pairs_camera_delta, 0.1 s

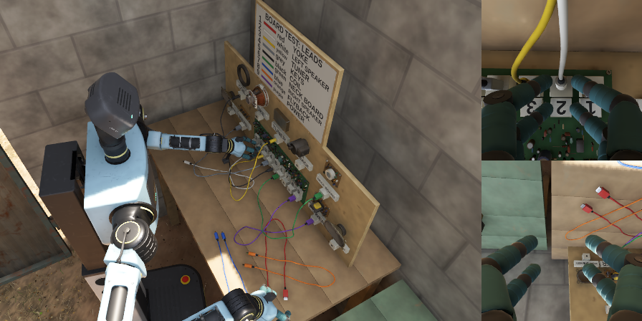R 99 419 1115, 48 31 82, -54 -63 56, 50, tips 19 -33 131, 19 33 131, -19 33 131, -19 -33 131. L 56 -51 1705, 74 6 67, -47 -66 58, 19, tips 19 17 131, 19 -18 131, -19 -18 131, -19 17 131. Base. Camera 1318, 0 -66 -75

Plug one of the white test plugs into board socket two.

R: position x=+0 y=+0 z=+0 grip=+1 thumb thumb_x=+0 thumb_y=+0 thumb_z=+1 index index_x=+0 index_y=+0 index_z=+0 middle middle_x=+0 middle_y=+1 middle_z=+0 ring ring_x=+0 ring_y=+0 ring_z=+0 | L: position x=+1 y=+1 z=+0 grip=-8 thumb thumb_x=+0 thumb_y=-4 thumb_z=+1 index index_x=+0 index_y=+5 index_z=+0 middle middle_x=+0 middle_y=+5 middle_z=+0 ring ring_x=+0 ring_y=-6 ring_z=+0 | base forward=+0 left=+0 turn_left=+0.0
